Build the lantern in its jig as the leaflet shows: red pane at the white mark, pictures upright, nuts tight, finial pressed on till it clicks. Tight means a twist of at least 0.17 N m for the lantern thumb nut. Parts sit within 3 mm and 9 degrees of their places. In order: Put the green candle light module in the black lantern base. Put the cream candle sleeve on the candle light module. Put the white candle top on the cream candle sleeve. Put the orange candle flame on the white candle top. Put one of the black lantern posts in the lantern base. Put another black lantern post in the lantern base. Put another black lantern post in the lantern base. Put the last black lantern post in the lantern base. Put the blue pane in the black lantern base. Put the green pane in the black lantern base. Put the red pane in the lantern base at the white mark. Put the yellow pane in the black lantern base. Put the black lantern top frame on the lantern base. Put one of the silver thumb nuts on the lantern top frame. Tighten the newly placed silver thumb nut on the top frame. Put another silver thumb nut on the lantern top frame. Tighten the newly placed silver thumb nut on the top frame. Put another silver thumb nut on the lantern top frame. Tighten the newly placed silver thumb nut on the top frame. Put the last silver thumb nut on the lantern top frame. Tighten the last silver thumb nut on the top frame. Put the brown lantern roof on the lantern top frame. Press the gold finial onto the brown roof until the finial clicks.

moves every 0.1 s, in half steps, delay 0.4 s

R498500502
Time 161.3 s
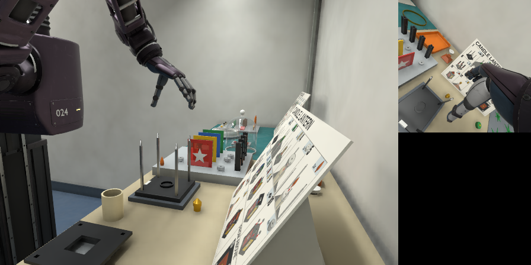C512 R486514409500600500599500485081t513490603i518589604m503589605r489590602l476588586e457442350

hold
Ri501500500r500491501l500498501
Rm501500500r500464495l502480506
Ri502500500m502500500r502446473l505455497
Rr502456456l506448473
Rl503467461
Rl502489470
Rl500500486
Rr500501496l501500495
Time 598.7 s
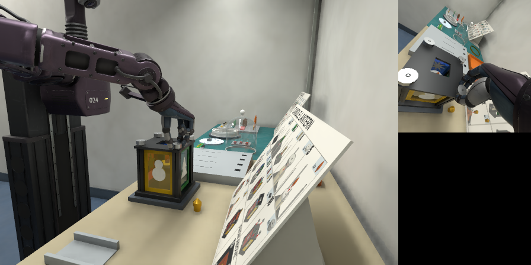C512 R489537402504600505566494575020t512523605i520555606m505556605r492534556l482533550e414483354

Rr500500498l500500498
Rr500500498l500500498
hold
Rt502528487r500500498l500500498
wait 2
R498500501t501528488r500501499l500501499
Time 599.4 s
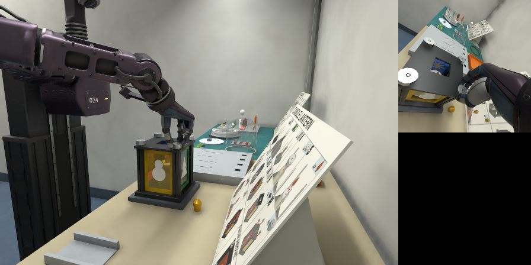C512 R489537401504600505566494575017t513525604i520554606m505554605r492534550l483533546e414483354

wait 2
R498500501499532503500r499501499l500501499
R496502501501566504500
R497500503503572503500
R498500501503544501500
Rt508527489i498484494m499484493r500501499l500501500
Rt511527489
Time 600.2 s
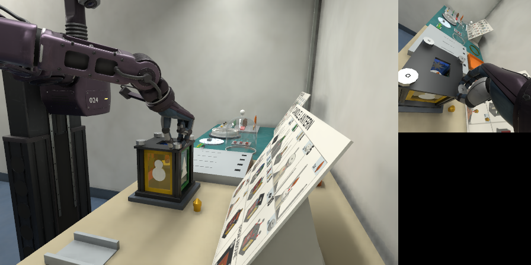C512 R489538401503600504570495571017t512525604i520554606m505554605r492535548l482534543e413483354

R500500500
R500500500
hold
Rt511527488m498484493
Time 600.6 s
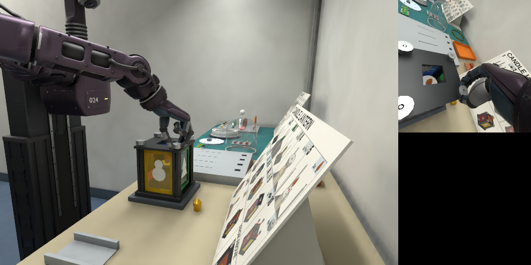C512 R488538402504600505590495544015t506526603i520552606m506555605r491535547l482535543e411481354

hold
R498500501501518502500t512528488i495485494
R498500501501552504500
R499500498501580504500
R499500498501590504500t514527488i496484493
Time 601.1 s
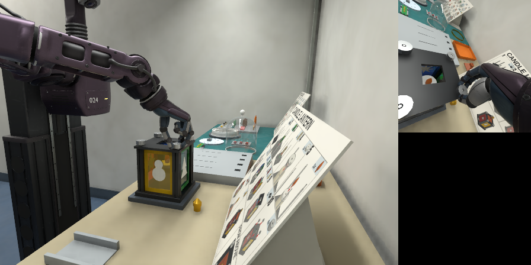C512 R488538402504600505590495544015t508526603i522552605m506555605r491536547l481536543e411481354

R499500498503574501500
R500500500500542500500
Rt516528487
R499500498
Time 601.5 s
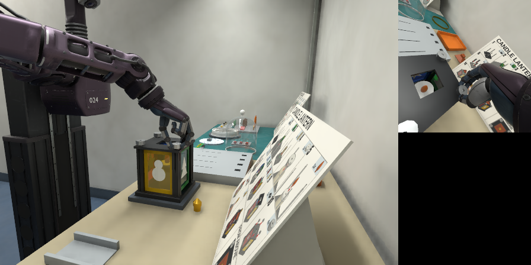C512 R488538402503600505600496509015t507526603i521552606m505555605r491536547l481536543e413481354

hold
R499500503500500500500t517529486m499483492
hold
hold
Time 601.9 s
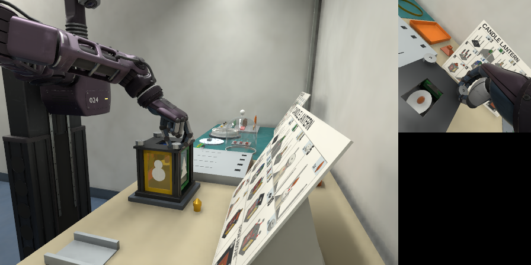C512 R488538402504600504599497483015t507525603i521551605m505555605r491536547l481536543e417481355

Rt518529486
Rt516526490i497486495m499486494
Rt507511497i498494498m500494498
Rt492498500i501502500m501501500
Rt487484504i502508502m501506502
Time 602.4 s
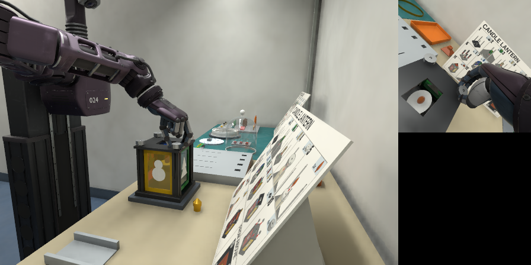C512 R488538402504600504599496484015t508525603i521551605m505555605r491536547l481536543e417482355

Rt488482504i502510502m500507501
Rt492484501i500510500m500506500r500499503l501498502
R500500500t495489500i499507500l500499502
Rt500495501r500498506l500499503
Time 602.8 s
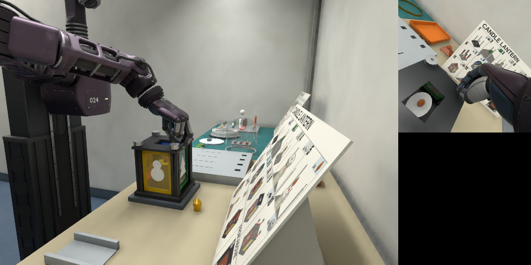C512 R489538402504600504598496483004t518535601i520549604m505554605r491536547l481536543e417481355

Rt503500501l500499502
Rt503503500r500500503l501498503
Rr500500502l501499503
Rr500500502l501499502
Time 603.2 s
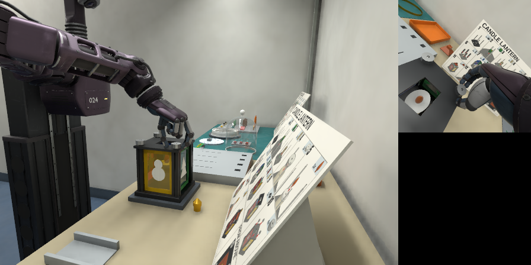C512 R488538401504600504598497483032t509516604i520560605m505561605r491535549l482534544e417482355

Rt501501500
Rr500500501l500500501
R501490502t501497500i500503500m500503500r500500501
R503470503
R518454509496502501500l500500501
R544452523491502505500
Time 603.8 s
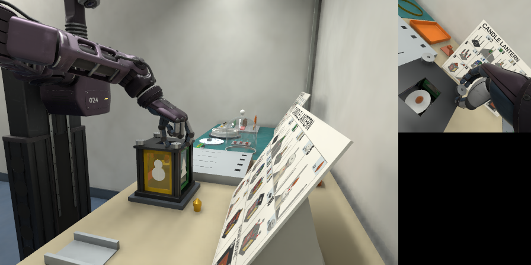C512 R488538401504600504598497483030t512518604i520560605m505561605r492534555l482532548e417481355

R570460538484500508500
R590480548479500507500
R591502550479500507500e606476570
R580528543483500506500e592494568
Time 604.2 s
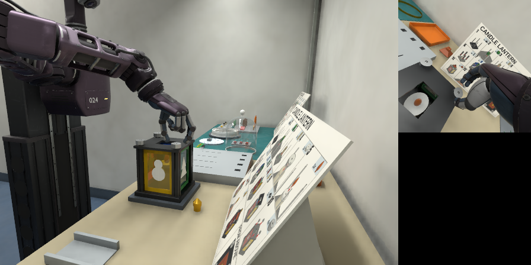C512 R489533402504600504598497483035t513515604i520563605m505564605r492534556l482532549e418479356

R560544533486500503500
R532548519
R511540507
R501522502
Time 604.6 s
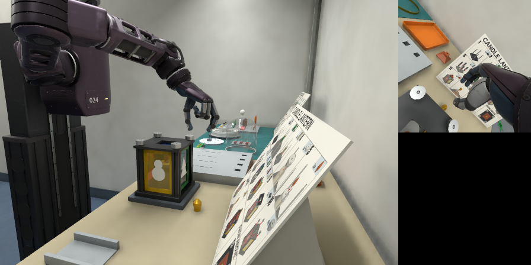C512 R505528409498600492598500483036t513515604i520563605m505564605r492534556l482532550e438473367

hold
hold
R499500503498500501500
hold
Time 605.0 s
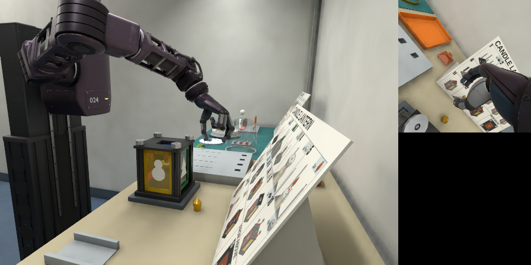C512 R514537413497599486598501482036t513515604i520563605m505564605r492534556l482532550e448476374

B502502500
R499498503 B509511501
B518522501
B524529502
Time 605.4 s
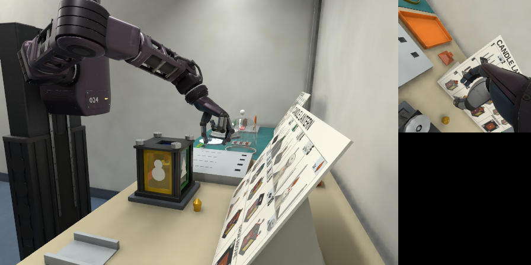C512 R514538413497599486598500483036t513515604i520563605m505564605r492534556l482532550e448476374

B523529502
B516520501
hold
hold
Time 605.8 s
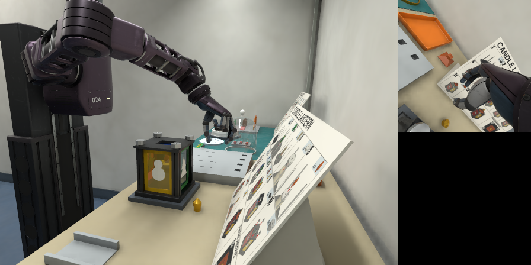C512 R517537416497599485598500483036t513515604i520563605m505564605r492534556l482532550e453476378

hold
hold
hold
hold
